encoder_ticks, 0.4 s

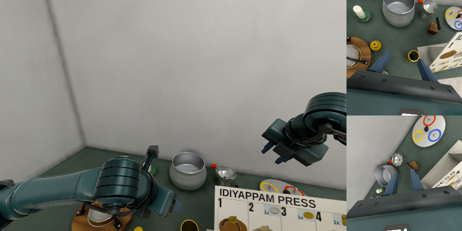R joints 79 66 -52 123 -110 100 101, 464 -311 335, 55 -11 -83, -69 -61 -38, 32. L joints 74 30 -70 133 -125 93 63, 395 23 243, 50 -30 -81, -51 -86 0, 76. Torso joints 393. Base. Camera 122 -1 584, 94 -1 -33, -1 -100 0
2945,2796,1458,3443,793,3189,3201,32,2889,2394,1257,3556,624,3105,2760,76,393,0,0,2048

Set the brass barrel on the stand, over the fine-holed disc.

2945,2795,1457,3443,792,3190,3201,32,2888,2395,1258,3557,624,3105,2759,76,393,4,-45,2047
